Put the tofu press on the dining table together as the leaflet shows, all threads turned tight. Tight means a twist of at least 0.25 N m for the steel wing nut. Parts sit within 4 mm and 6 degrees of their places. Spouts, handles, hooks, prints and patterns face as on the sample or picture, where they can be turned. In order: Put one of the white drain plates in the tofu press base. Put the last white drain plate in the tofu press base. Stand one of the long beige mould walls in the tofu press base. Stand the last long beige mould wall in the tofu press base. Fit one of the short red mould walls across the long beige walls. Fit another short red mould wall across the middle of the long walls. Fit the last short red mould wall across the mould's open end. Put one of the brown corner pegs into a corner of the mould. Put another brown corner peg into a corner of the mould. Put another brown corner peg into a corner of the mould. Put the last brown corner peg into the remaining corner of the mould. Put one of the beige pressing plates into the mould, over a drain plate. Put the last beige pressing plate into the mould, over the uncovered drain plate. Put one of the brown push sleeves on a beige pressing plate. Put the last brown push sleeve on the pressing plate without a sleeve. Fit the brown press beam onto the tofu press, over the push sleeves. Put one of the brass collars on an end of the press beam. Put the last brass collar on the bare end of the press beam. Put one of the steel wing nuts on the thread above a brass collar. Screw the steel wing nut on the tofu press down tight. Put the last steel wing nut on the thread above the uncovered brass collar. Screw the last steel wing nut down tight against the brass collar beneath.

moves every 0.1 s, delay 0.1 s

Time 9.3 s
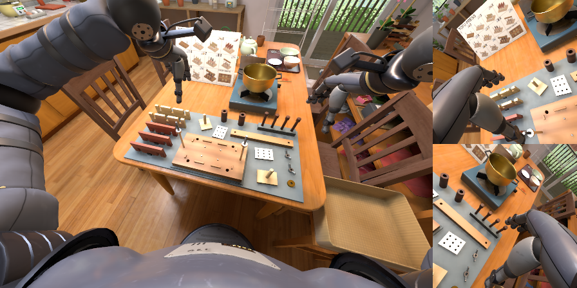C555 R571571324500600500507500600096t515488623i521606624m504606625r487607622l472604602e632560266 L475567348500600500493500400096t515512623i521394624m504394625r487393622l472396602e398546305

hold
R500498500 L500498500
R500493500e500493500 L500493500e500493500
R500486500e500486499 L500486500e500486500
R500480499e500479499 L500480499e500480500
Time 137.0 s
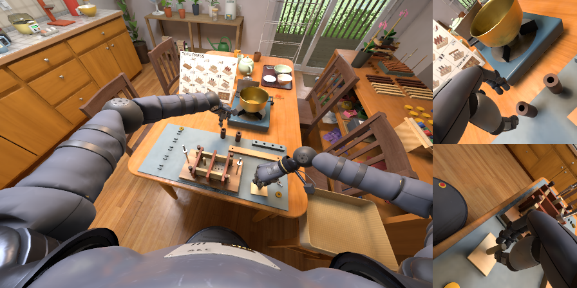C555 R551659306500600500401500489009t515531625i524555626m507555626r490540566l478540559e628584261 L510643388499600500450500413048t515485624i524422625m506421625r490460566l478461559e439571319

Rt501515496i499496498m499493498r500500497l501500498
Ri499497498
Rt501514496i499495498m500494497r500500497l501500497
Rt501514496i498493497m500493497r500500497
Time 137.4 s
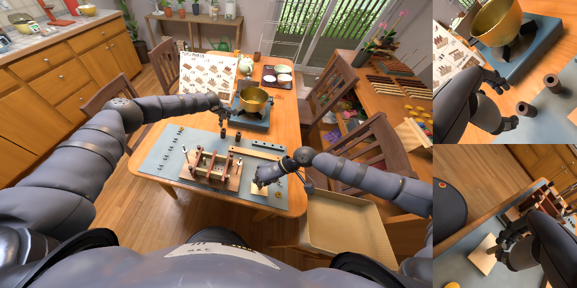C555 R551659306500600500401500489005t516534624i524555626m506553625r490540563l479540557e628584261 L510643388499600500450500413048t515485624i524422625m506421625r490460566l478461559e439571319

Rt501513496r500500497l500500498
R499498500t500514496r500500497l500500498
R499487500m499493496r500500497l500500498
R499474500500501500500t500514495i498492497l500501498
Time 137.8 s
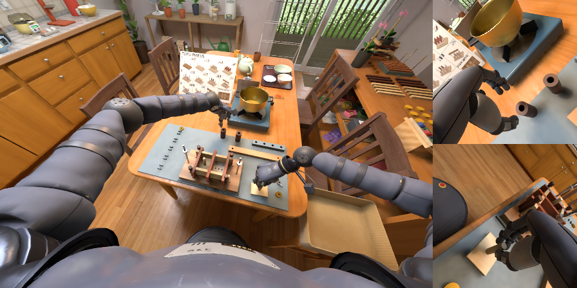C555 R551658306500600500401500489005t516534624i524555625m507553626r490540560l479540555e628584261 L510643388499600500450500413048t515485624i524422625m506421625r490460566l478461559e439570319

R497462499500503500500t500515495m499492496r500501497l500501498
R494454498500504500500l500501498
R489452496500507500500l500501498
R484453496500511500500e505481501
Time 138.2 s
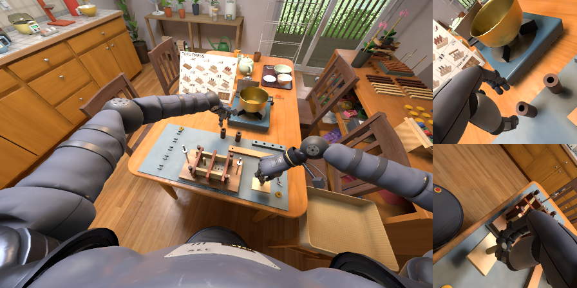C555 R549640306500600501400500494004t516535624i524556625m506552625r490541557l478541552e631578260 L510643388499600500450500413048t515485624i524422625m506421625r490460566l478461559e438571319

R477456496499516500500t500516495i498491497r499501499e502485506
R472460496499521500500t500517494i498490496m499491495
R466467497499526500500t501518494r499502499
R463474500500531500500
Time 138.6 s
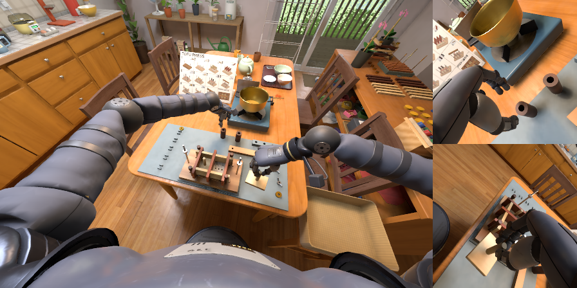C555 R538622304501600500402501521003t516535624i525556626m505551625r490542556l478542551e632572262 L510643388499600500450500413048t515485624i524422625m506421625r490460566l478461559e439571319

R462483504500533500500t501518493i496487495
R463490509500533501500t501516494i496485494m501497499
R466495515500534501500
R468498520500534501500i496483493
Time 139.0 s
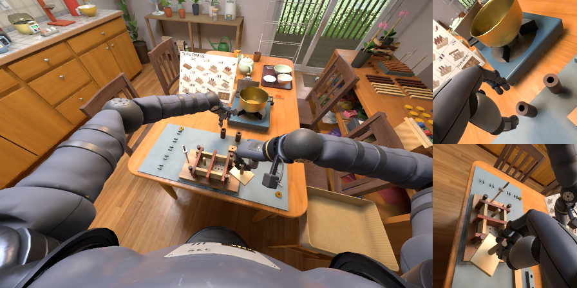C555 R522615306501600500424501565000t515538623i525557626m506547622r490543556l478542551e622577277 L510643388499600500450500413048t515485624i524422625m506421625r490460566l478461559e439571319

R471503524500534500500
R473508528500534500500
R476514531500532500500m500498500
R481520533500529500500
